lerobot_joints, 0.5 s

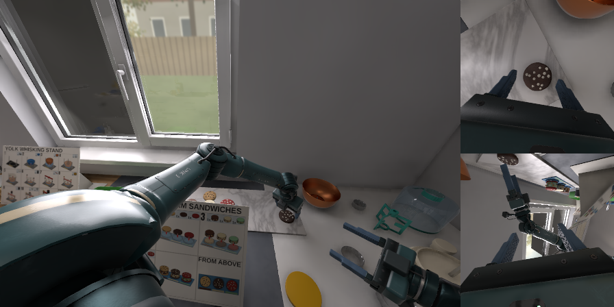R joints 58 47 -84 97 -15 27 58, 477 -26 210, 19 97 -16, -94 14 -30, 80. L joints 81 22 -113 63 -100 47 41, 625 154 60, 34 -5 -94, -15 -99 0, 80. Torso joints 467. Base. Head 39 30. Camera 100 57 620, 67 54 -50, 63 -78 0
{"right_j1.pos": 58.2, "right_j2.pos": 47.1, "right_j3.pos": -83.9, "right_j4.pos": 96.8, "right_j5.pos": -15.3, "right_j6.pos": 27.1, "right_j7.pos": 58.1, "right_grip.pos": 73, "left_j1.pos": 81.2, "left_j2.pos": 21.8, "left_j3.pos": -112.6, "left_j4.pos": 62.7, "left_j5.pos": -100.2, "left_j6.pos": 47.2, "left_j7.pos": 41.3, "left_grip.pos": 73, "t1.pos": 466.6, "forward.pos": 0.0, "left.pos": 0.0, "turn_left.pos": 0.0, "pan.pos": 39.0, "tilt.pos": 29.9}

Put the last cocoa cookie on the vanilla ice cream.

{"right_j1.pos": 58.2, "right_j2.pos": 47.1, "right_j3.pos": -83.8, "right_j4.pos": 96.8, "right_j5.pos": -15.3, "right_j6.pos": 27.1, "right_j7.pos": 58.1, "right_grip.pos": 73, "left_j1.pos": 80.0, "left_j2.pos": 20.4, "left_j3.pos": -112.0, "left_j4.pos": 60.1, "left_j5.pos": -99.4, "left_j6.pos": 46.5, "left_j7.pos": 38.5, "left_grip.pos": 73, "t1.pos": 466.7, "forward.pos": 0.0, "left.pos": 0.0, "turn_left.pos": 0.0, "pan.pos": 38.9, "tilt.pos": 29.9}
